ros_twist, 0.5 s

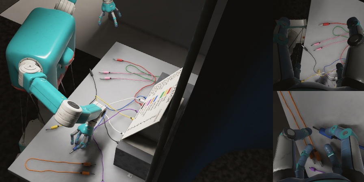R 312 -396 39, -32 -63 -71, 86 13 -49, 40, tips 0 -26 123, 26 0 123, 0 27 123, -26 0 123. L 289 353 297, 16 0 -99, 69 71 11, 126, tips 0 73 123, 73 0 123, 0 -73 123, -72 0 123. Base. Camera 590 -1265 1513, -2 67 -74, 98 18 13

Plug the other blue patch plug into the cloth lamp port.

right_twist: {linear: {x: -0.006, y: -0.008, z: -0.028}, angular: {x: 0.00, y: 0.00, z: 0.00}}
right_gripper: {position: 0.040}
right_thumb: {thumb_x: 0.000, thumb_y: 0.000, thumb_z: 0.000}
right_index: {index_x: 0.000, index_y: 0.000, index_z: 0.000}
right_middle: {middle_x: 0.000, middle_y: 0.000, middle_z: 0.000}
right_ring: {ring_x: 0.000, ring_y: 0.000, ring_z: 0.000}
left_twist: {linear: {x: 0.000, y: 0.000, z: 0.000}, angular: {x: 0.00, y: 0.00, z: 0.00}}
left_gripper: {position: 0.126}
left_thumb: {thumb_x: 0.000, thumb_y: 0.000, thumb_z: 0.000}
left_index: {index_x: 0.000, index_y: 0.000, index_z: 0.000}
left_middle: {middle_x: 0.000, middle_y: 0.000, middle_z: 0.000}
left_ring: {ring_x: 0.000, ring_y: 0.000, ring_z: 0.000}
cmd_vel: {linear: {x: 0.000, y: 0.000}, angular: {z: 0.000}}
